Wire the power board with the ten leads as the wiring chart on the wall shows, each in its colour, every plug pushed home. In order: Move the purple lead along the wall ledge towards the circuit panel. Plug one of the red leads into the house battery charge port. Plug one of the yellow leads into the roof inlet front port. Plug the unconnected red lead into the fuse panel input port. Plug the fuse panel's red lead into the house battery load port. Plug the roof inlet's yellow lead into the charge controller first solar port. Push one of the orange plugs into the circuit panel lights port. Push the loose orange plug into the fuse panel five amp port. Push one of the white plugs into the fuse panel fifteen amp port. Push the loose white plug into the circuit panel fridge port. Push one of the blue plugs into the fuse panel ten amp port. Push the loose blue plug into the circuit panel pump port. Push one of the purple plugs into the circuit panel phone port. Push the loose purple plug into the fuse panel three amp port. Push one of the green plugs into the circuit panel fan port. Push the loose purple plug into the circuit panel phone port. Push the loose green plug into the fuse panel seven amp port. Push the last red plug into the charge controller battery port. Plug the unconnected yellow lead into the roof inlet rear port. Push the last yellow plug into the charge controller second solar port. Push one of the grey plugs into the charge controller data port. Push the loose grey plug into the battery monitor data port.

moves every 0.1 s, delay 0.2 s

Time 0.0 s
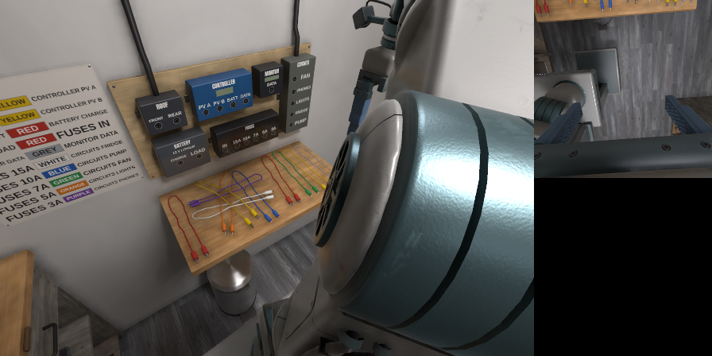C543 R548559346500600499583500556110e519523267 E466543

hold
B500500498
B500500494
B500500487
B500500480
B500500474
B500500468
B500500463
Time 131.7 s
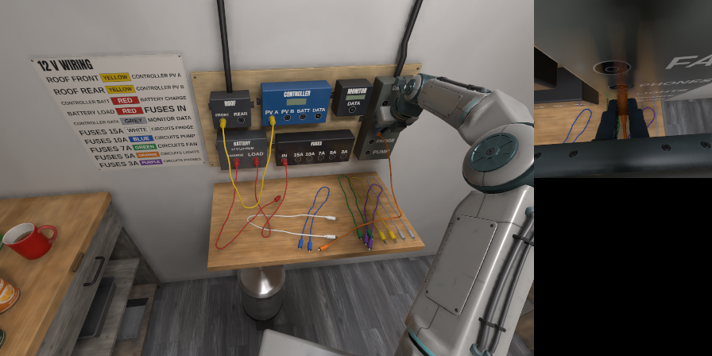C543 R593614429494585552599500512012e584553313 E515543

R501500497500501500500
hold
R500500497
hold
hold
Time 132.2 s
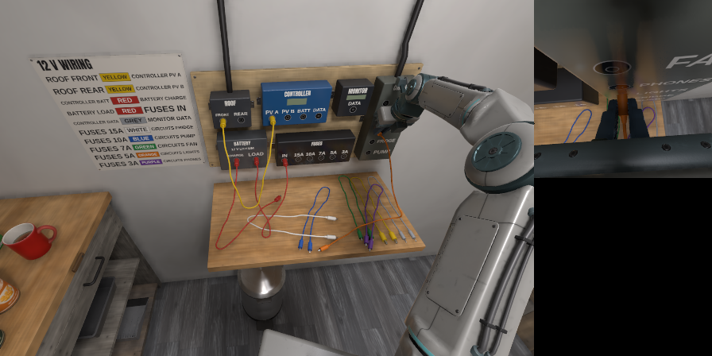C543 R594614428494585552599500511012e583552311 E515543

R500500499499499500512
R499500499
R500498497
R500494494
R501490486
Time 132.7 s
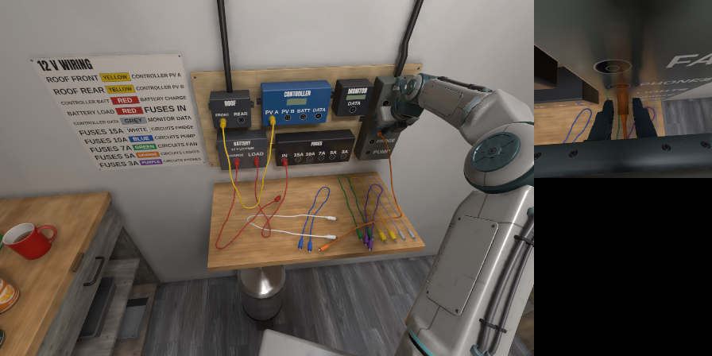C543 R593614428494585552599500511024e583553312 E515543

R501487478500499500504
R497492470500494500500
R492501466500488500500
R485513468500482500500
R479523470500476500500e522501480
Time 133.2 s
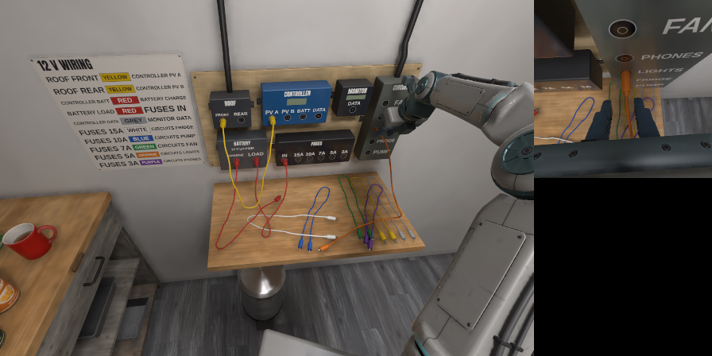C543 R593610417491585551598500517028e584546303 E515543

R475529470500472500500
R474532468500470501500
R472533468500469501500
R472533468500469500500
R472533468500469500500
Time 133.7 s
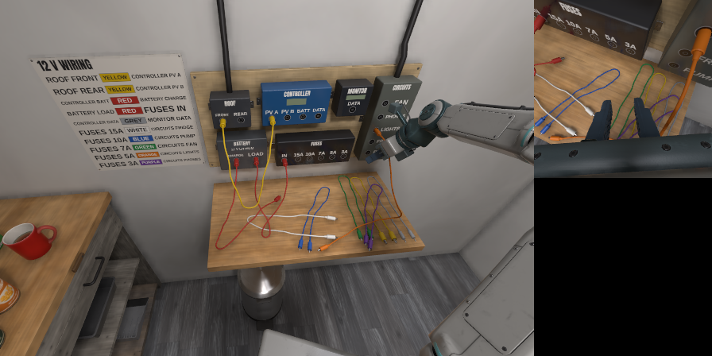C543 R581623400468585542579500561028e594546293 E515543

R472533467499469500500
R472533467499469501500
R473533467500469501500
R474532468500470500500
R475531469500472500500
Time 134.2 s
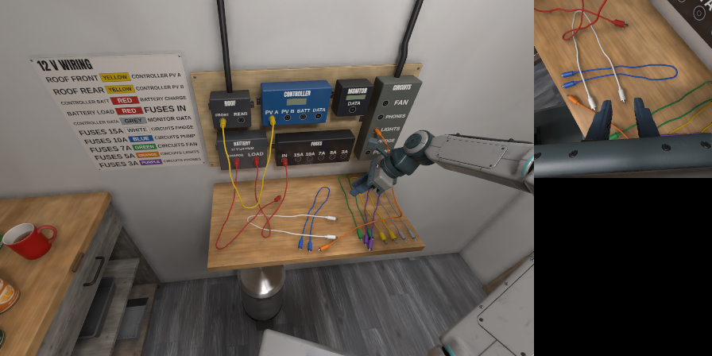C543 R566641383450585517533500594028e606556292 E515543

R474531469500471500500
R474532468500470500500
R475531469499471500500
R477528472499474500500
R483521479500480500500e500516514
